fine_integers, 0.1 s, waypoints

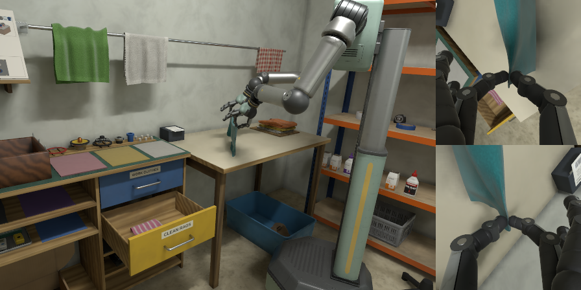R 654 -225 943, 50 10 -86, 78 36 50, 0, tips 0 -11 144, 23 78 145, 0 7 145, -23 78 145. L 538 5 939, 52 -18 -83, -85 -18 -49, 0, tips 0 11 144, 23 -78 145, 0 -7 145, -23 -78 145. Base. Camera 54 1472 1286, 36 -89 -29, -92 -39 6
65373,-22518,94293,14959,22623,5311,0,0,-1054,14411,2303,7804,14504,0,687,14506,-2303,7781,14525,53847,541,93856,-21193,18545,-7925,30,0,1125,14431,2303,-7778,14510,0,-675,14493,-2303,-7784,14544,0,0,0

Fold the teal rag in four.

65726,-21769,94497,14956,22505,5635,0,0,-453,14172,2303,7795,14511,0,-110,14184,-2303,7736,14470,54504,1468,94100,-20983,18358,-8047,0,0,426,14131,2303,-7678,14507,0,121,14178,-2303,-7774,14551,6,7,0
